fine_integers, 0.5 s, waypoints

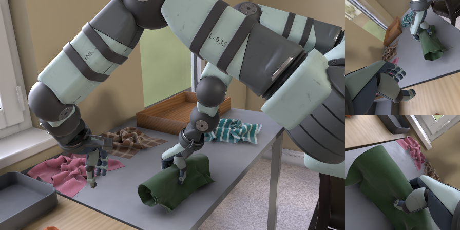R 450 44 779, -9 0 -100, 100 0 -9, 16, tips 13 27 104, 17 56 105, 3 55 105, -11 53 103. L 528 236 862, 0 1 -100, -45 89 1, 39, tips 13 -14 104, 18 -65 105, 3 -66 105, -11 -66 102. Base. Camera 13 657 1223, 55 -77 -33, -82 -57 -4
44976,4367,77866,-21745,-21833,969,1629,1310,2659,10365,1719,5567,10513,332,5529,10467,-1090,5310,10301,52774,23634,86160,7300,-30538,-149,3945,1286,-1367,10407,1778,-6550,10494,330,-6594,10513,-1073,-6596,10205,0,0,0

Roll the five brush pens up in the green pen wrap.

47760,4359,79843,-20748,-20837,2786,174,1365,3530,10148,1715,4937,10354,334,5377,10402,-1053,5199,10166,52693,23717,86130,7300,-30536,-154,3878,1225,-1408,10411,1772,-6484,10495,337,-6469,10505,-1068,-6533,10210,-28,-10,-1
